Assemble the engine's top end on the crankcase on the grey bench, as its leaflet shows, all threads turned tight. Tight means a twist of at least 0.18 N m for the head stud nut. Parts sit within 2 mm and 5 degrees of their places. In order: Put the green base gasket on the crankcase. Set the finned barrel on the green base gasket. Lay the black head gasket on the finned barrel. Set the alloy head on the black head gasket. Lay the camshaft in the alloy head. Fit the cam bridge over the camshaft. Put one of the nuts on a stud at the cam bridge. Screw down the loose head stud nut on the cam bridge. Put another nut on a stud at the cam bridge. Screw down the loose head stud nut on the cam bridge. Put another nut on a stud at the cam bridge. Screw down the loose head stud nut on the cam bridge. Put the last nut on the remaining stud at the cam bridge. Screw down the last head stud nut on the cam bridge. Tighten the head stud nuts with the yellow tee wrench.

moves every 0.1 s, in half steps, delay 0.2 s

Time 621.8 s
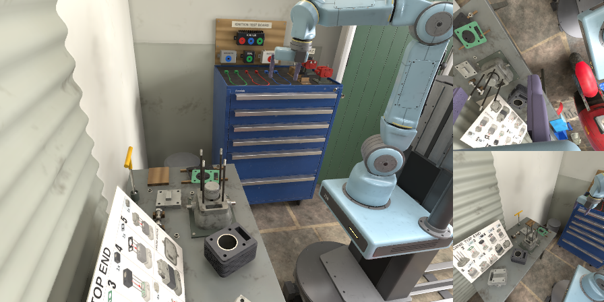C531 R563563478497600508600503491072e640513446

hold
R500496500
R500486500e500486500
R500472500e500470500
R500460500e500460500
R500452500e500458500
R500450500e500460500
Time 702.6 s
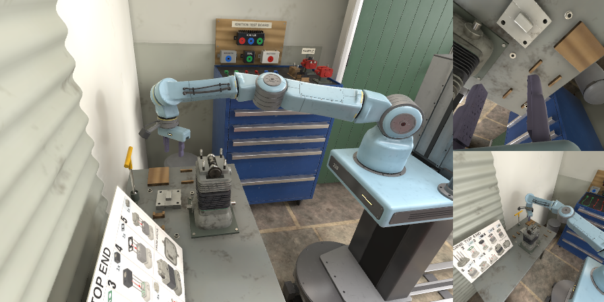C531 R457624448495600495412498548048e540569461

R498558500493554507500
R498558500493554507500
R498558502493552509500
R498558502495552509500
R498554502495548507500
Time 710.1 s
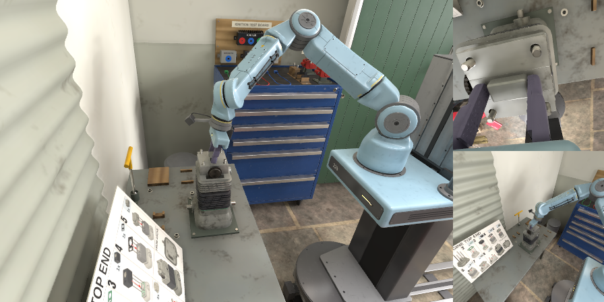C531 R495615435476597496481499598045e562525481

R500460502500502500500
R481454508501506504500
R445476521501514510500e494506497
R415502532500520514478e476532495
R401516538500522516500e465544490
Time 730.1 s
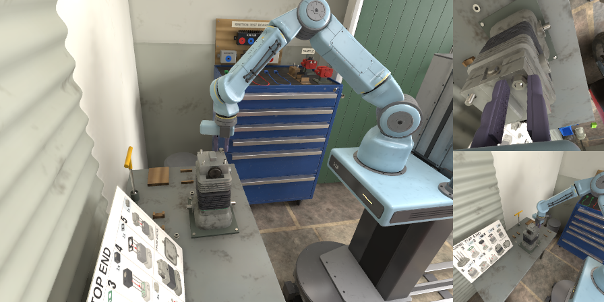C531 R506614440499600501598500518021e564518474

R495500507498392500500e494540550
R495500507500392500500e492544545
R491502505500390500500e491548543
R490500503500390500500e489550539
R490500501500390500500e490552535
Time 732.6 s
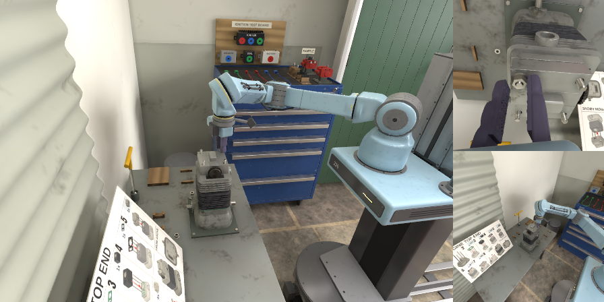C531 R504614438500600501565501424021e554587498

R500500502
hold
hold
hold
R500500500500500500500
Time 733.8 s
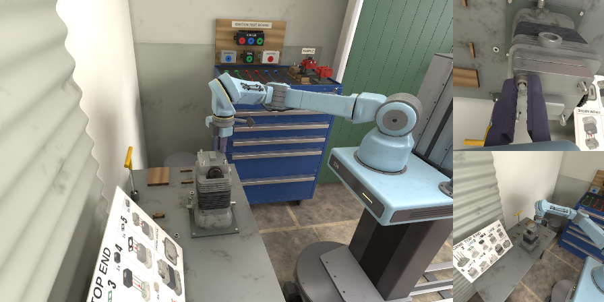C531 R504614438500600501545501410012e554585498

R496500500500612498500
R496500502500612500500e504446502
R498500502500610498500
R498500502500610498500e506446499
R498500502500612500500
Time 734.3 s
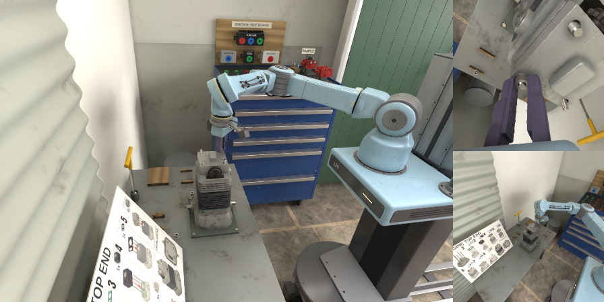C531 R502614438499600501445501417012e555571500

R500500502498610500500e507448495
R500500502498612500500
R502500502500610500500e507446489
R502500502500612500500
R502500500498610500500e508448485
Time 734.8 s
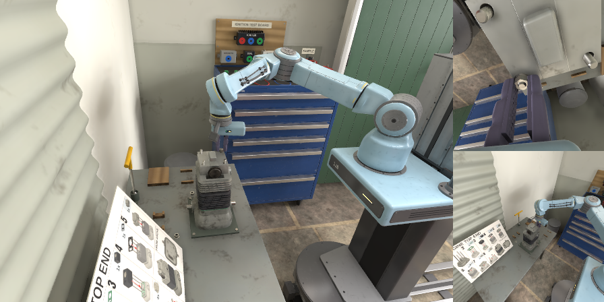C531 R502614440500600501400500507012e557556499

R502500500498610500500
R502500500500608500500e509450479
R502500498500610500500
R502500498500612502500e509450473
R502500498500612502500
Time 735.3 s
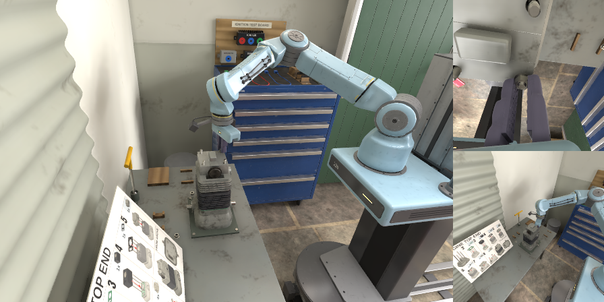C531 R503614441501600501456499590012e559541495

R502500496500610502500e508450465
R502500496502610500500
R502500496500610500500e505456456
R500500496500612500500
R500500496502610500500e506462452
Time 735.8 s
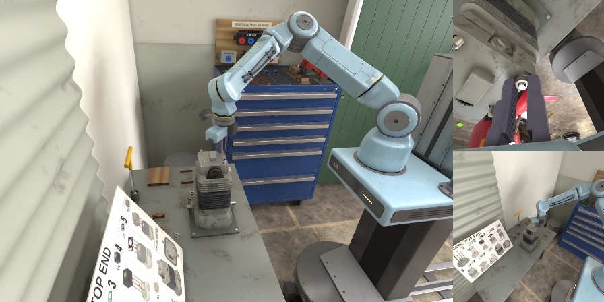C531 R505614441500600501565499576012e562525483

R501500494502610500500
R499500496502610500500
R499500496502610500500e502474450
R497500496502610500500
R497500496502602500510
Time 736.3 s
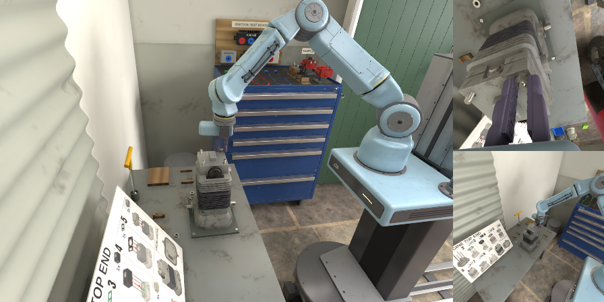C531 R505614439500600500598500482012e563516470

R498500498502562500509
R498500500500520500500
R500500502
R500500502500492500500
R504500502500452500500
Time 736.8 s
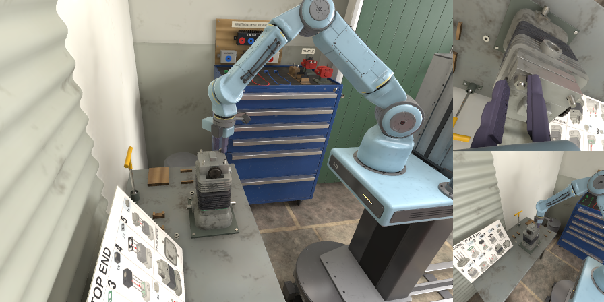C531 R504614439499600500578501437021e564513463

R509500505500410500500e501514542
R507500505500390500500e499522554
R503500506500388500500e497526554
R499502508500390500500
R499502510500390500500e495534554
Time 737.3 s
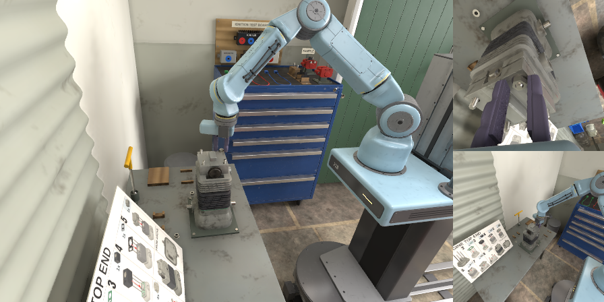C531 R506614440500600501600500498021e564516471

R495500509500390500500e495540554
R493500507500388500500e494544550
R493500505500390500500e492546545
R491500505500390500500
R490502503500390500500
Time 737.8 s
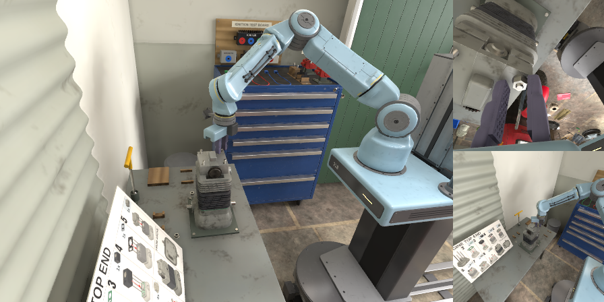C531 R504614442500600501542499591021e562528487

R490502499500392500500e490554533
R492500497500390500500e488560533
R492500497500392498500e489556525
R493500495500390498500e488554517
R493502493500390500500e488554515
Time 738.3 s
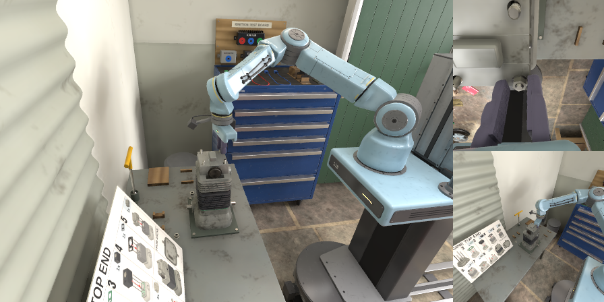C531 R502614442500600501443499582021e559543495

R495502491500392500500e488556513
R497500490500390500500e489554509
R499500490500390500500e489550505
R501500492500388500500e491550505
R503502490500390500500e490556503
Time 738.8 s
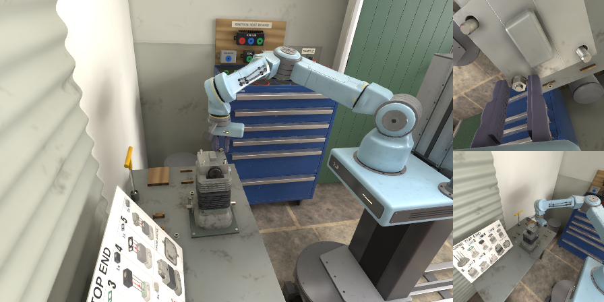C531 R501614439500600501400500491021e556557499

R503502490500392500500e492552501
R505500493502390500500e492554499
R509500493502390500500e494550497
R509502495500392500500e496550500
R510502497500388500500e496552498
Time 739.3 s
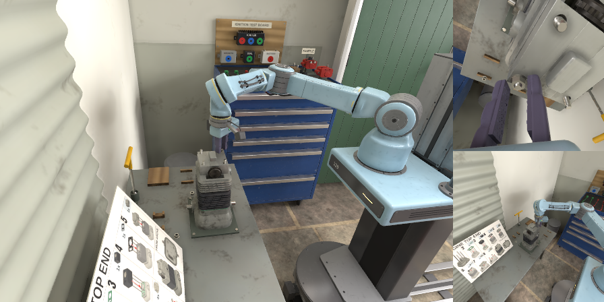C531 R502614437500600501458501409021e554572499

R508500501500392500500e499550496
R510502501500392500500e499552496
R505498505500390500500e499546494
R503502508500400500479
R499498508500436500500
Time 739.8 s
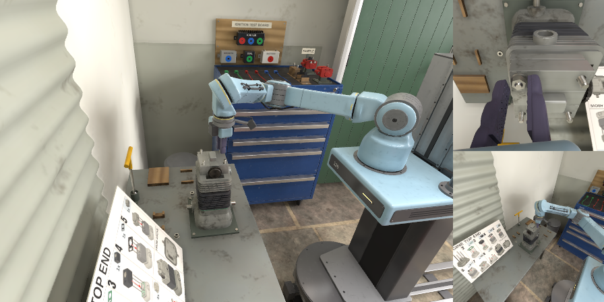C531 R504615437500600501558501419021e554586498

hold
hold
hold
hold
R498502500500546500500e501488504
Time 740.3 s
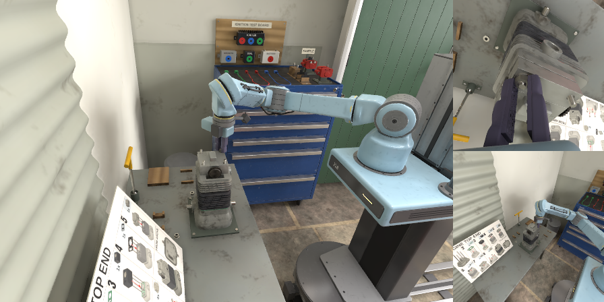C531 R504614438500600501579501438012e554589498

R496502498500592500500e501470506
R496502498500610500500
R496502500500612500500
R496502500500612498500e503446506
R496502502500612498500e502456502
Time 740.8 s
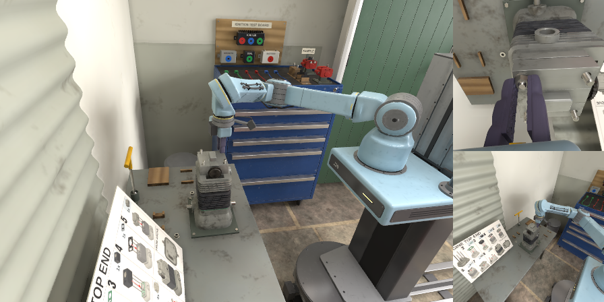C531 R503614438499600501514501401012e554579500

R496502501500612498500
R496502502500612498500e504444498
R498502502500610498500e504450497
R498502502500612500500
R500502502500610500500e507446495
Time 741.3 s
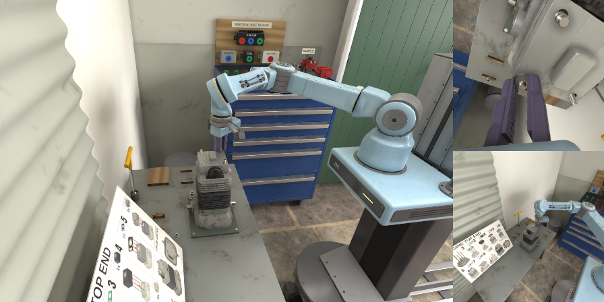C531 R502615439500600501421501439012e555565500

R500500502500612500500
R502500502498608500500e509450493
R502500502498608500500
R502500502500610500500e508448485
R502500500500608500500
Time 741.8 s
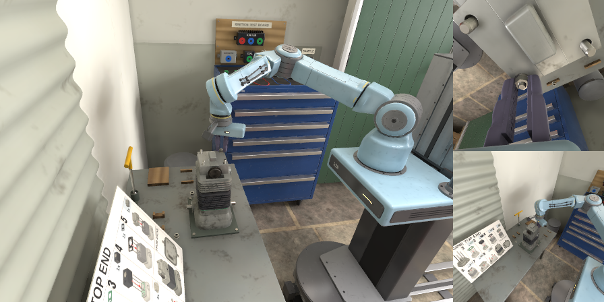C531 R502615441500600501408499538012e558550498

R502500500500608500500e509448479
R504500500500610500500
R504500499500610502500e509448473
R504500499500610502500
R502500496500610500500e507452463
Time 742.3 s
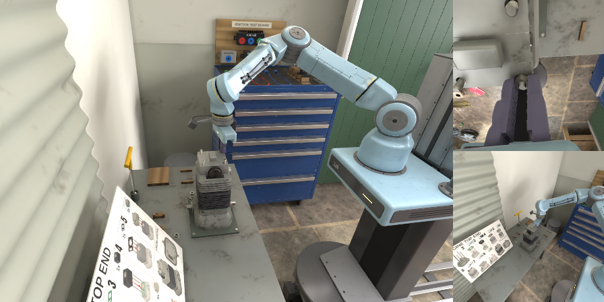C531 R503615441500600501486499599012e560535492

R502500496500610500500
R502500496502610500500e507456459
R502500496502608500500
R501500494502610500500
R501500494502610500500e504466450
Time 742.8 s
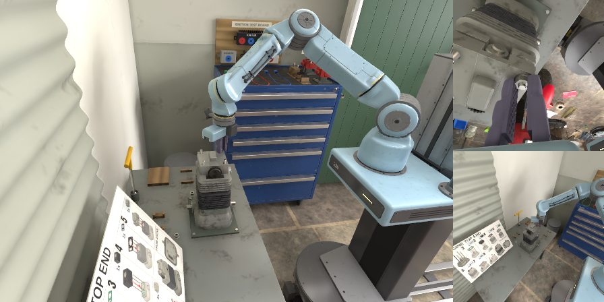C531 R505614441500600501572500569012e562525483

R499500494500608500500
R499500496500608500500
R497500496502610500500
R497500496502602500510e502482454
R498500498502562500509
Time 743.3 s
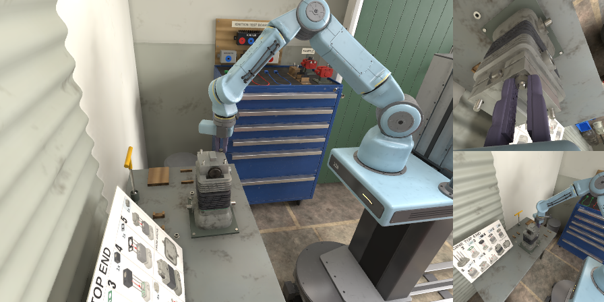C531 R504614439499600500592501462012e563515467

R500500500500520500500
R500500500500502500500
R500500500500492500500
R504500502500452500500
R508502503500412500500
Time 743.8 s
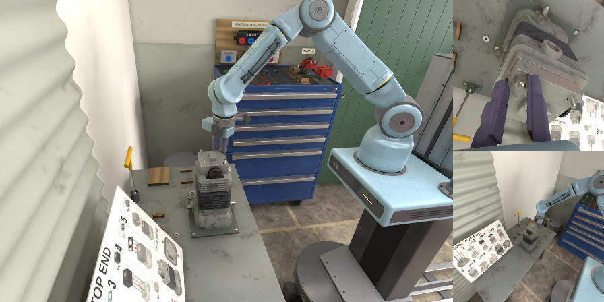C531 R504614439499600501579501439021e564513464

R507502507500394500500
R503500508500390500500e497526554
R501500510500388500500e497532558
R497500510500392500500e496534552
R495500505500390500500e494538550
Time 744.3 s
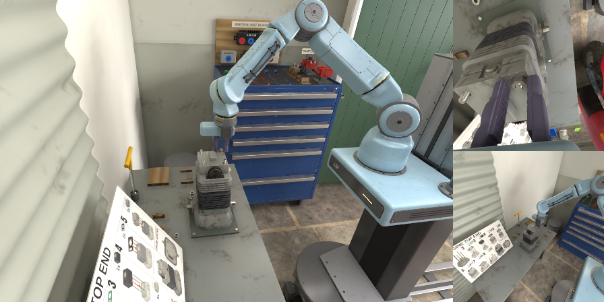C531 R505615441500600501595500530021e563519477

R493500505500392500500
R493502507500390500500e492546545
R491502505500392500500e493550543
R490500503500390500500e491554539
R490500499500388500500e490554533
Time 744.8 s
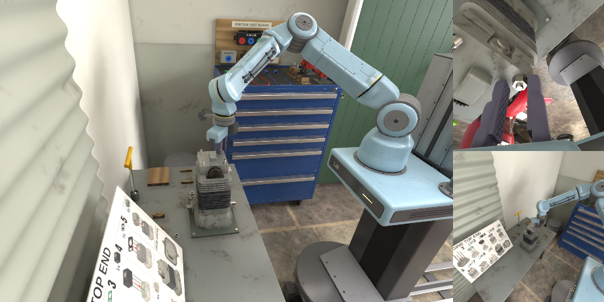C531 R504615442500600501523499597021e561531489

R492500497500390500500e489554527
R492502497500390500500e489554523
R493502495500392500500e488554519
R493500493500392498500e486554512
R495500491500392498500e487554508
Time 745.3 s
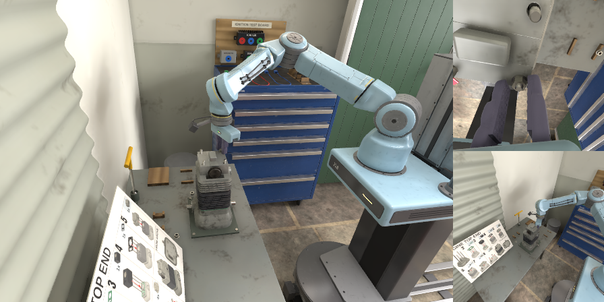C531 R502615442499600501434499575021e559543496

R497502490500392500500e489554509
R499500490500390500500e491550507
R501500492500392500500e491550505
R503502490500392500500e492552503
R505502491500390500500e492554501
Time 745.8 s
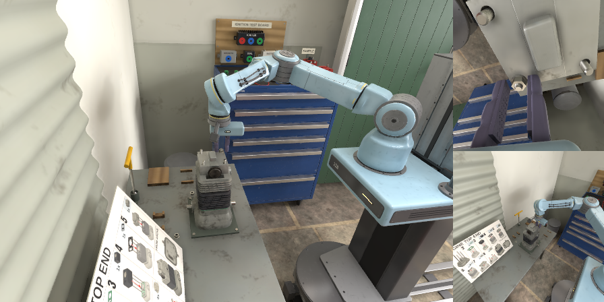C531 R501615439500600501402500480021e556558499

R505500493500390500500e492554499
R507500495500388500500e494552499
R509502495500390502500
R511502495500390502500e496550498
R510500499502392500500e497556494
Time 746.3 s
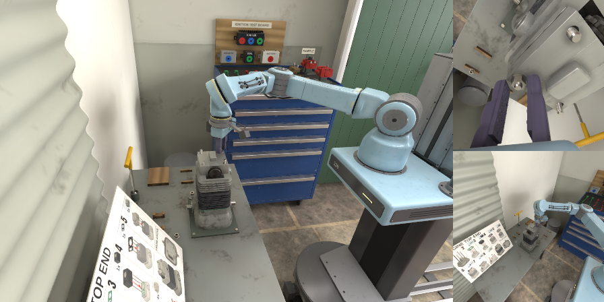C531 R503615437500600500479500402021e554575499

R508500503502390500500e499554494
R505500507500392500500e500544496
R503502508500398500479
R499500506500438500500e500528496
R500498502500480500500
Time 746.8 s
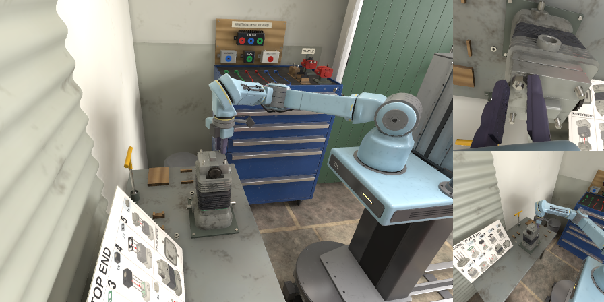C531 R504615438500600501572501431019e554588498

R500500502
R500500502500500500500
hold
hold
R500500500500546500500
R498500498500592500500e501462508
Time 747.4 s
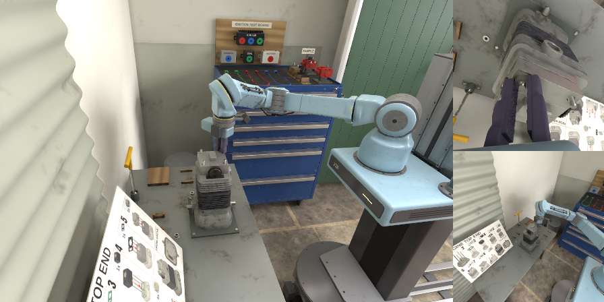C531 R504615438500600501579501439012e554590497

R496500500500608500500
R496500500500608498500e503446510
R496500500500606498500e501450506
R496500500500608498500
R498500502500606498500e504446502
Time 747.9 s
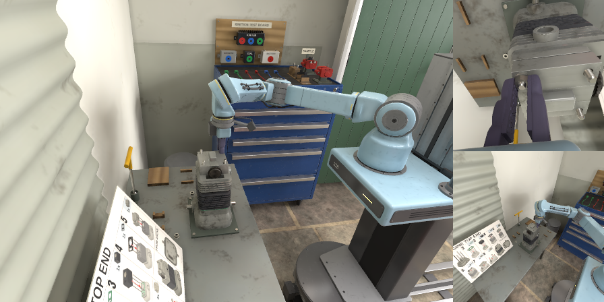C531 R503615438499600501518501402012e554581499

R498500502500610498500
R498500502500608498500e506444499
R500500502500608500500e504452497
R500500502500606500500
R500500502498608500500e507444493
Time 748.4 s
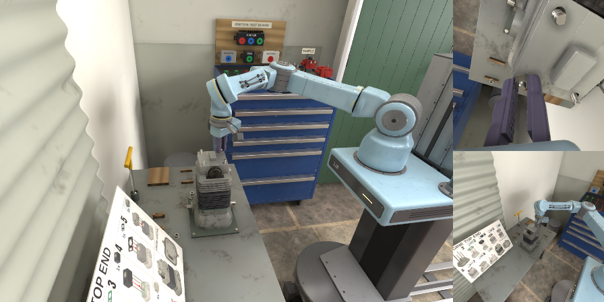C531 R502615439500600501426501433012e555566500

R500500502498606500500e507452493
R502500502498608500500
R502500500500608500500e510446487
R502500500500608500500
R502500500500606500500e508450481
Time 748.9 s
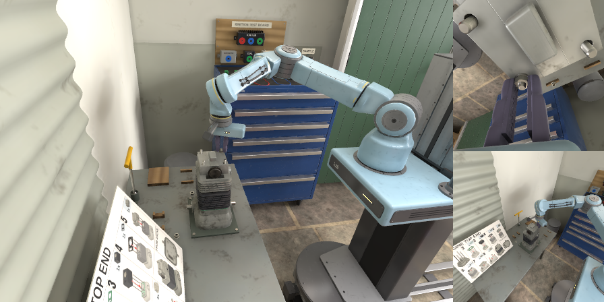C531 R502615441500600501407499537012e558549497

R502500500500608500500
R502500498500606502500e509450477
R502500498500606502500
R502500496500606502500e508452469
R502500496500608502500
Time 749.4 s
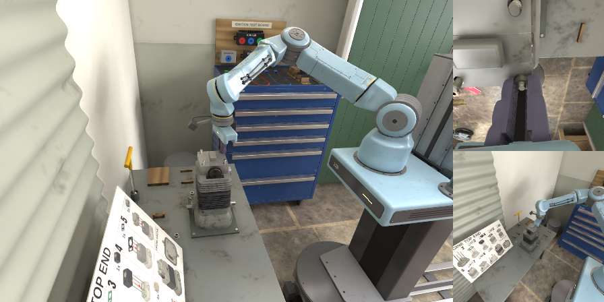C531 R503615441500600501481499598012e560535491

R502500496500606500500
R500500496500608500500e507456459
R500500496502608500500
R500500496502600500510e505464456
R498500498502562502509
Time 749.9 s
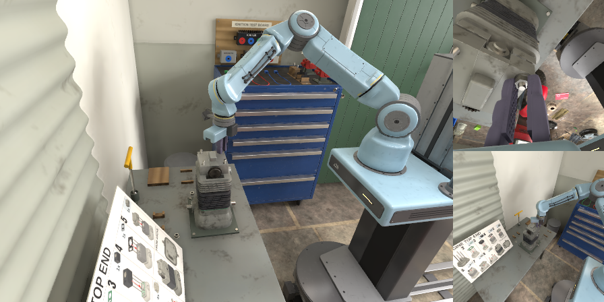C531 R505615441500600500573500568012e562523480

hold
R498500500500502500500
R498500500500494500500
R500500504500460500500
R501500508500424500500
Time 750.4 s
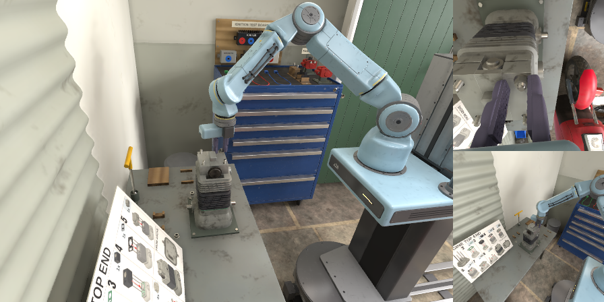C531 R505615440500600501593500536021e563520477

R499500510500410500500e499532544
R495500505500408500500e495540544
R492500501500410500500
R492500497500414500479
R494500497500446500500
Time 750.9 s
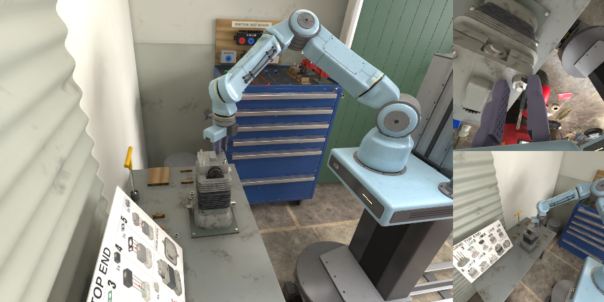C531 R505615442500600501554499584021e562527485

Re497514510
hold
R500500498
hold
hold
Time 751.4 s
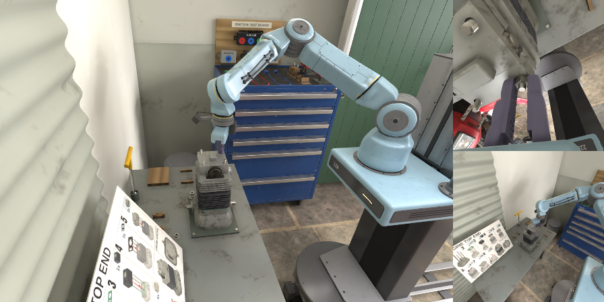C531 R503615441500600501515499599012e561532489

R502500498500538500500
R504500497500578500500
R504500497500592500500e506464466
R503500494500592500500
R503500494500594500500
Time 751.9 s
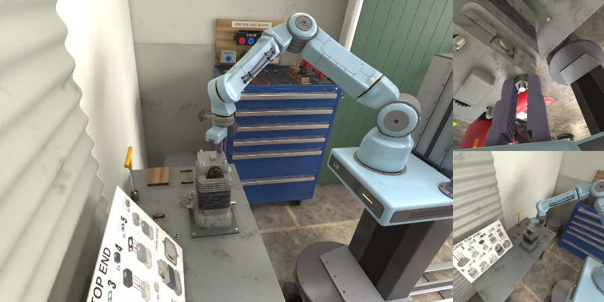C531 R504615441500600501550499587012e561528486

R503500494500588502500e504470464
R500500496500556502500
R498500498500520500500
hold
hold
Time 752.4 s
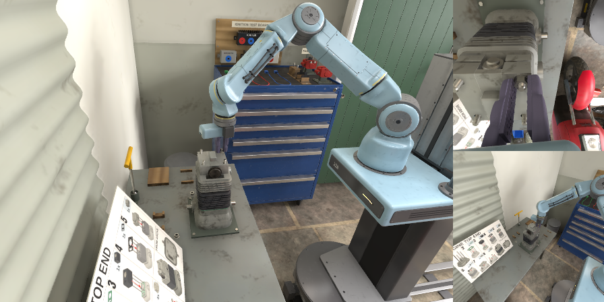C531 R505615441500600501593500536014e563520477

R498500498500500500510
R498500498500500500509
hold
hold
R498500500
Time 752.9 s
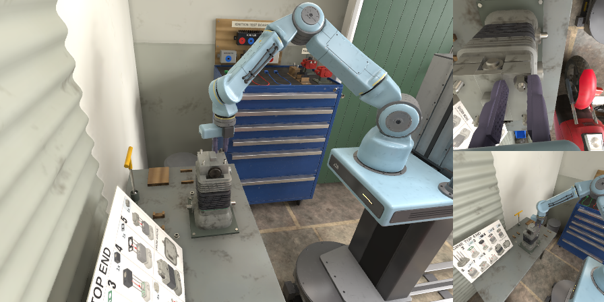C531 R505615441500600501593500536023e563520477

R502500500
R504486500
R502460502502498502500
R501462522509496505500
R499492556519492510500
R500524585525488513497e512492514
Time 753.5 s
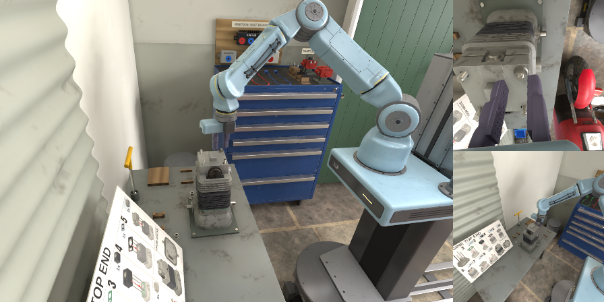C531 R505609442498600504593501537023e566516476

R500540601527488513500e507502521
R502548603527488513500e504506519
R501548605526488515500e502508516
R500546601526488515500e498510514
R501548605528486516500e494516515
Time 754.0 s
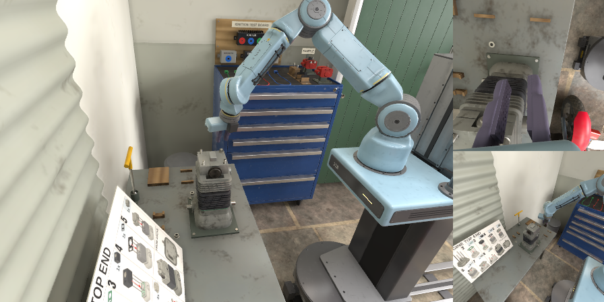C531 R506618466486596525589501546020e568515480

R500552599528486516500e487520506
R499556587526488515500
R499566572526488515500
R497584554528488520500e461576523
R496592532526488519500e456594527
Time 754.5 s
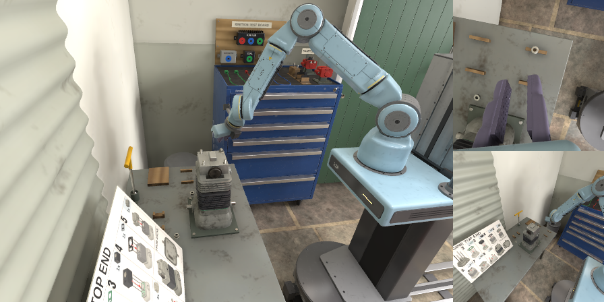C531 R506634494467582547582500558020e564524484

R495588511522488519500e459596521
R496580501520490517500e471604537
R498570500515492512500e491606557
R498554502507496507500e504586553
R500536500503498504500e504558533
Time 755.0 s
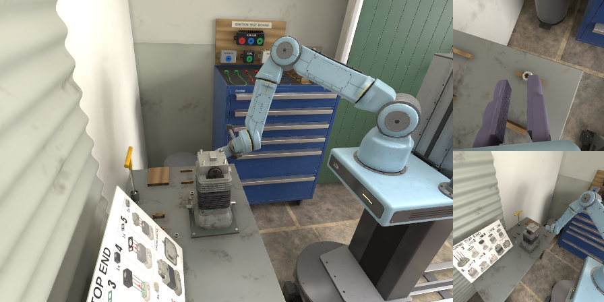C531 R505657498451566557575499566020e556550494

Re501520510
hold
hold
R489514509500498500500e506524517
R482524518500496500500e516542536
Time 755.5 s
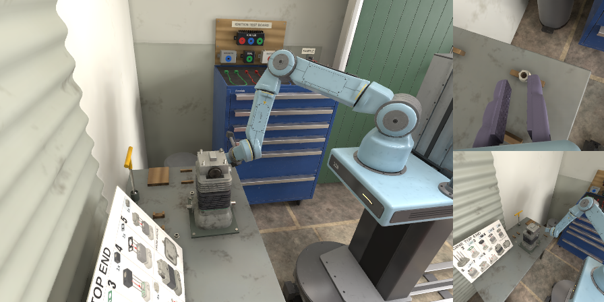C531 R505661498449564558575500566020e556557498

R484526518500496500500e516546536
R489520509e511538526
R494520503e508530517
R498518502500498500480e506528513
R498510500e508518513
